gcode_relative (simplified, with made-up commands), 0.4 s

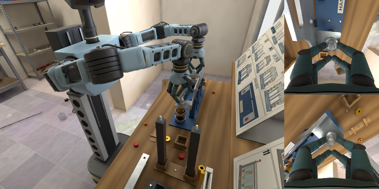R 484 5 144, 0 0 -100, -65 -76 0, 20, tips 18 -18 131, 19 18 131, -19 6 127, -19 -8 127. L 500 311 145, 0 0 -100, -100 -5 0, 20, tips 19 18 131, 19 -18 131, -19 -7 128, -19 8 128. Base. Camera 616 -557 543, -42 73 -55, 89 44 -10

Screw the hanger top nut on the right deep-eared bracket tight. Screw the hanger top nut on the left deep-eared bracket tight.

T1 G91 G1 X-4.9 Y-13.9 Z-0.3 A0.0 B0.0 C44.7 S30.4
T1 M100 (thumb) 0.0 -5.0 0.9
T1 M100 (index) 0.0 3.7 0.1
T1 M100 (middle) 0.0 4.5 0.0
T1 M100 (ring) 0.0 -4.5 0.1
T2 G91 G1 X-12.5 Y-7.5 Z-0.2 A-0.5 B-0.1 C44.7 S32.5
T2 M100 (thumb) 0.0 8.7 0.4
T2 M100 (index) 0.0 -7.3 -0.5
T2 M100 (middle) 0.0 -14.8 3.1
T2 M100 (ring) 0.0 13.8 3.1
